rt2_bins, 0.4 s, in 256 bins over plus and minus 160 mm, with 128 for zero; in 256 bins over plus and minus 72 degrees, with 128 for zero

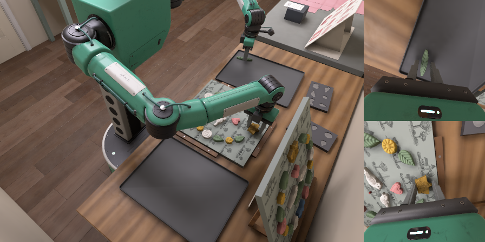R 669 2 38, -1 0 -100, 100 -2 -1, 41. L 429 417 28, 0 0 -100, 30 -95 0, 30. Base. Camera 779 -651 810, -37 52 -77, 82 58 0

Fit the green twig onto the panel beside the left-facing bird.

0 128 128 120 128 128 128 184 128 128 119 128 128 128 254 128 128 128
